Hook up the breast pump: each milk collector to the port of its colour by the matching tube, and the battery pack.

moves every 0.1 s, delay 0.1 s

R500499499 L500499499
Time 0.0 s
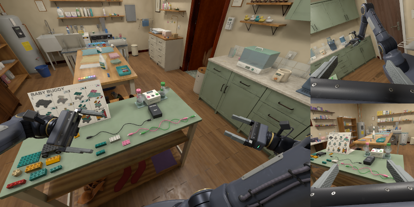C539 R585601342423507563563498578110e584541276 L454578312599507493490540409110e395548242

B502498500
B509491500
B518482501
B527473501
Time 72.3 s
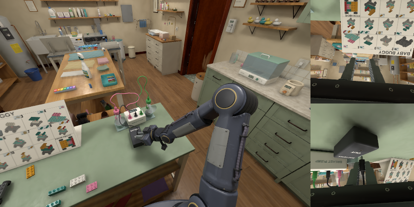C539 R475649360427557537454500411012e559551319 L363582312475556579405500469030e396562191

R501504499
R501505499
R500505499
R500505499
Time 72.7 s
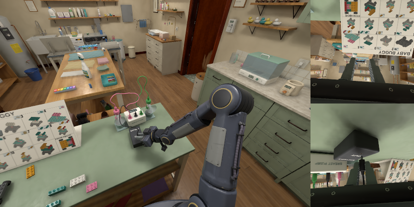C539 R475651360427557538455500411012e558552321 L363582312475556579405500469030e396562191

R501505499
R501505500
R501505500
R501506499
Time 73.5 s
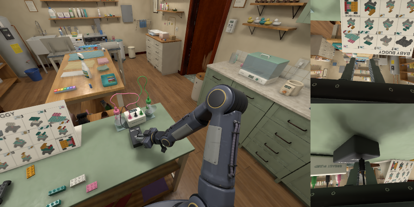C539 R475654360425555538455501411012e557555324 L363582313475556579405500469030e395562191

hold
R501507500
R501505500
R501504499
R501502499
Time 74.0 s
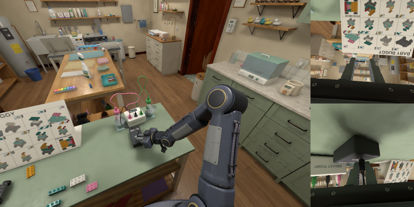C539 R475654360426555538455501411012e557555324 L363582313475556579405500469030e395562191

hold
hold
hold
hold
R501502499499500501500
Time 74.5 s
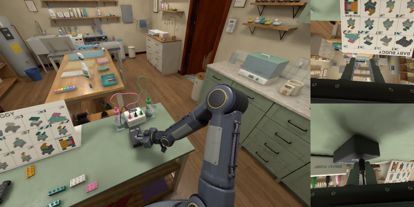C539 R475654360426556538455501411012e557554323 L363582312475556579405500469030e395562191

R501503499
R501505499
R501508499
R501510499
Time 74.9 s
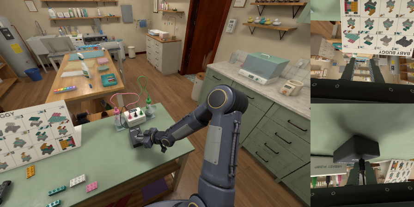C539 R475654360425555538455500411012e557555324 L363582313475556579405500469030e395562191

R501511499
R501512499
R501511499
R501508499
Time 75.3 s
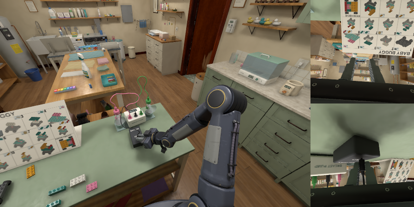C539 R475654360424553539455500411012e557556325 L363582313475556579405500469030e395562191

R501506499
R501504499
R501503499
R501502499
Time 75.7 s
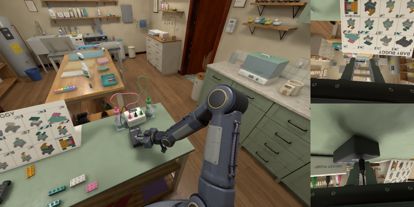C539 R475654360425554538455500411012e557555324 L363582312475556579405500469030e395562191

hold
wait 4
R501503499
R501505499
R501507499
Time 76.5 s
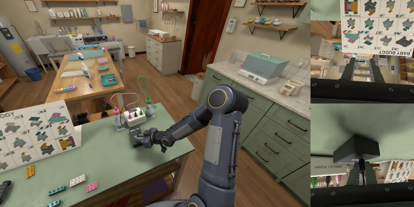C539 R475654360425555538455500411012e557555324 L363582312475556579405500469030e395562191

R501509499499500498500
R501511499
R501513499498500498500
R501514499
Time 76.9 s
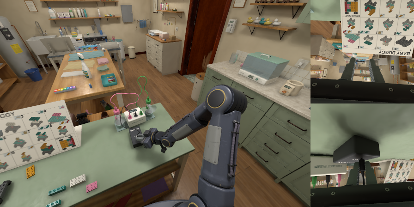C539 R475654360425554539455501411012e557555325 L363582313475556579405500469030e395562192

hold
R501513499
R501511499
R501508499
R501506499
